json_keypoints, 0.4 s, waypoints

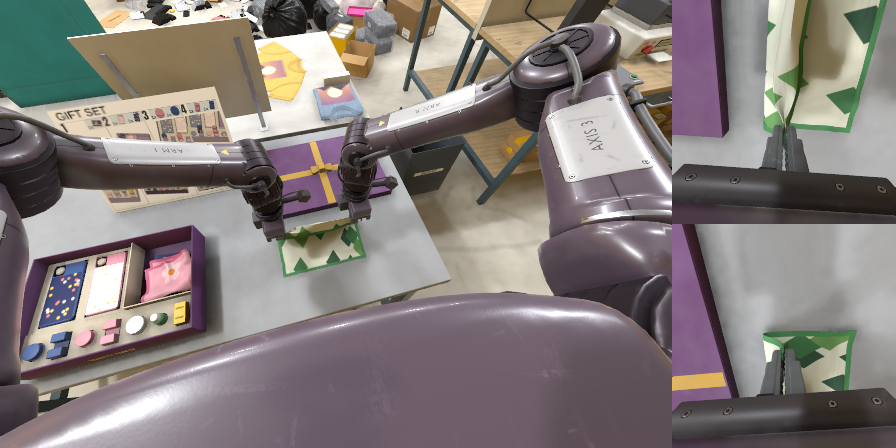R 476 -159 58, 0 0 -100, -100 -2 0, 3. L 475 56 59, 0 0 -100, -100 -1 0, 3. Base. Head -14 60. Camera 122 -17 688, 48 -12 -87, -24 -97 0
{"right": {"points": [476.7, -158.6, 178.3, 487.5, -158.4, 58.2, 465.0, -158.8, 58.3]}, "left": {"points": [474.7, 55.5, 178.9, 463.2, 55.8, 58.9, 486.6, 56.1, 59.0]}, "base": [0.0, 0.0, 0.000], "head": [-0.246, 1.048]}

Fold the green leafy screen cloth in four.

{"right": {"points": [451.3, -159.1, 165.3, 460.7, -159.0, 45.3, 440.7, -159.3, 45.4]}, "left": {"points": [449.5, 55.1, 166.1, 439.5, 55.5, 46.1, 459.5, 55.7, 46.1]}, "base": [0.0, 0.1, 0.000]}
